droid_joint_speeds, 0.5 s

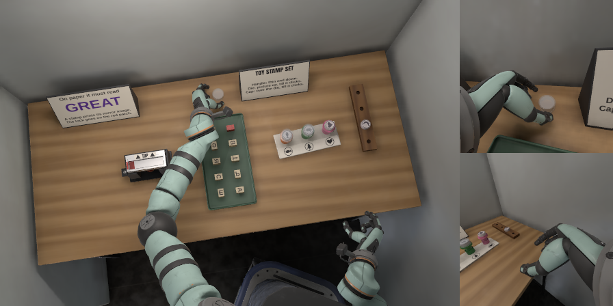R joints 8 5 -51 123 -5 -104 139, 379 -2 937, 50 49 -71, 70 -71 0, 32, tips 13 9 104, 12 70 106, 6 37 62. L joints 28 48 -29 63 25 -38 114, 597 477 830, 54 -28 -79, -49 -87 -2, 35, tips 12 -7 105, 12 -72 106, 5 -37 62. Torso joints 313. Base. Camera 173 244 2205, 20 9 -98, 35 -94 -2

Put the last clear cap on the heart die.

[0.00, 0.00, 0.00, 0.00, 0.00, 0.00, 0.00, 0.60, 0.000, 0.000, 0.000, 0.000, 0.000, 0.000, 0.000, 0.000, 0.000, 0.08, -0.11, -0.03, -0.21, -0.08, 0.11, -0.04, 0.68, 0.000, -0.010, 0.000, 0.000, 0.015, 0.000, 0.000, 0.000, 0.000, 0.000, 0.000, 0.000, 0.000]
